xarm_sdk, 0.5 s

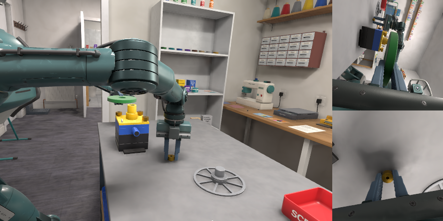R 542 -167 18, -1 0 -100, 89 -46 -1, 23. L 505 303 140, -15 -99 1, 1 1 100, 16. Base. Camera 203 -714 323, 48 85 -22, 88 -48 6
right.set_servo_cartesian([541.9, -167.0, 17.9, -179.6, 0.2, 62.7])
right.set_gripper_position(178)
left.set_servo_cartesian([504.6, 303.1, 139.9, 89.6, 0.7, -8.5])
left.set_gripper_position(122)
base.move(0.0, 0.0, 0.0)

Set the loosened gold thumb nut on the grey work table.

right.set_servo_cartesian([542.2, -166.6, 15.4, -179.7, 0.3, 63.0])
right.set_gripper_position(271)
left.set_servo_cartesian([504.4, 303.1, 140.1, 89.5, 0.8, -8.4])
left.set_gripper_position(104)
base.move(-0.1, -0.1, 0.0)
